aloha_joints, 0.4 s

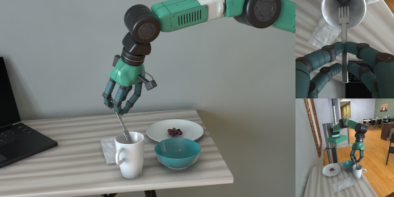R joints 28 64 36 -20 68 -27, 661 -407 947, 4 -38 -92, 100 9 0, 0, tips 18 -7 146, 18 6 146, -18 10 147, -18 -12 147. Torso joints 773. Camera 1299 377 1334, -65 -68 -34, -71 70 -4
[0.485, 1.119, 0.637, -0.353, 1.185, -0.477, 0.00, 0.018, -0.007, 0.146, 0.018, 0.006, 0.146, -0.018, 0.010, 0.147, -0.018, -0.012, 0.147, 0.773]

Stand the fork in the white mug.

[0.504, 1.202, 0.597, -0.214, 1.214, -0.535, 0.00, 0.018, -0.005, 0.145, 0.018, 0.003, 0.144, -0.018, 0.004, 0.144, -0.018, -0.005, 0.144, 0.773]
